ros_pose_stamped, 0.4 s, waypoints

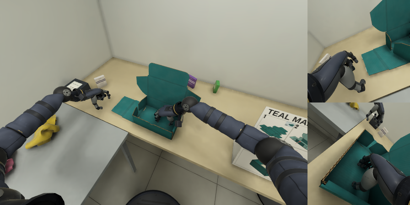R 525 -8 17, 1 0 -100, 31 95 1, 56, tips 12 11 124, 20 83 125, 4 82 125, -13 83 121, -27 85 109. L 587 344 73, 5 -34 -94, -94 31 -16, 40, tips 14 -9 117, 15 -85 119, 6 -43 74, -10 -41 66, -21 -39 59. Base. Head 6 49. Camera 124 8 643, 65 7 -75, 10 -99 0
right_pose: {position: {x: 0.5250, y: -0.0078, z: 0.0167}, orientation: {x: 0.155, y: 0.988, z: 0.003, w: 0.004}}
right_gripper: {position: 0.0561}
right_thumb: {thumb_x: 0.0120, thumb_y: 0.0112, thumb_z: 0.1235}
right_index: {index_x: 0.0197, index_y: 0.0826, index_z: 0.1250}
right_middle: {middle_x: 0.0038, middle_y: 0.0821, middle_z: 0.1248}
right_ring: {ring_x: -0.0125, ring_y: 0.0831, ring_z: 0.1214}
right_little: {little_x: -0.0274, little_y: 0.0852, little_z: 0.1094}
left_pose: {position: {x: 0.5872, y: 0.3441, z: 0.0732}, orientation: {x: 0.568, y: -0.804, z: 0.157, w: 0.081}}
left_gripper: {position: 0.0404}
left_thumb: {thumb_x: 0.0142, thumb_y: -0.0088, thumb_z: 0.1169}
left_index: {index_x: 0.0149, index_y: -0.0850, index_z: 0.1186}
left_middle: {middle_x: 0.0062, middle_y: -0.0434, middle_z: 0.0741}
left_ring: {ring_x: -0.0097, ring_y: -0.0405, ring_z: 0.0659}
left_little: {little_x: -0.0212, little_y: -0.0390, little_z: 0.0594}
base: {forward: 0.0000, left: 0.0000, turn_left: 0.000}
head: {pan: 0.105, tilt: 0.855}

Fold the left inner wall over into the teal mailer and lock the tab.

right_pose: {position: {x: 0.5207, y: -0.0104, z: -0.0002}, orientation: {x: 0.150, y: 0.989, z: 0.006, w: 0.001}}
right_gripper: {position: 0.0550}
right_thumb: {thumb_x: 0.0154, thumb_y: 0.0113, thumb_z: 0.1243}
right_index: {index_x: 0.0210, index_y: 0.0821, index_z: 0.1255}
right_middle: {middle_x: 0.0038, middle_y: 0.0815, middle_z: 0.1248}
right_ring: {ring_x: -0.0125, ring_y: 0.0829, ring_z: 0.1213}
right_little: {little_x: -0.0273, little_y: 0.0854, little_z: 0.1093}
left_pose: {position: {x: 0.5915, y: 0.3483, z: 0.0596}, orientation: {x: 0.572, y: -0.798, z: 0.168, w: 0.085}}
left_gripper: {position: 0.0407}
left_thumb: {thumb_x: 0.0144, thumb_y: -0.0082, thumb_z: 0.1174}
left_index: {index_x: 0.0148, index_y: -0.0851, index_z: 0.1188}
left_middle: {middle_x: 0.0062, middle_y: -0.0435, middle_z: 0.0735}
left_ring: {ring_x: -0.0098, ring_y: -0.0409, ring_z: 0.0660}
left_little: {little_x: -0.0210, little_y: -0.0390, little_z: 0.0584}
head: {pan: 0.102, tilt: 0.853}
